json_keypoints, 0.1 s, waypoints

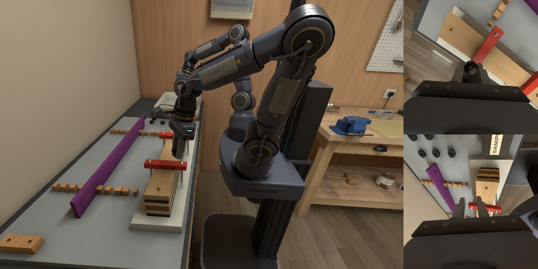R 417 -377 251, 24 40 -89, -97 0 -26, 27. L 345 233 225, 16 10 -98, 50 -87 -1, 30. Base. Camera 255 778 590, 2 -88 -47, -100 -4 4
{"right": {"points": [388.2, -424.8, 357.2, 439.5, -377.4, 256.9, 394.3, -377.2, 244.8]}, "left": {"points": [326.5, 221.4, 342.8, 358.0, 211.0, 224.7, 332.9, 254.8, 225.0]}, "base": [0.0, 0.0, 0.000]}

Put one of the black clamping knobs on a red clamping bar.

{"right": {"points": [388.1, -424.0, 357.0, 440.2, -376.7, 257.0, 395.2, -376.5, 244.6]}, "left": {"points": [317.7, 212.6, 332.5, 340.7, 214.7, 214.3, 330.8, 232.1, 214.4]}, "base": [0.0, 0.1, 0.001]}
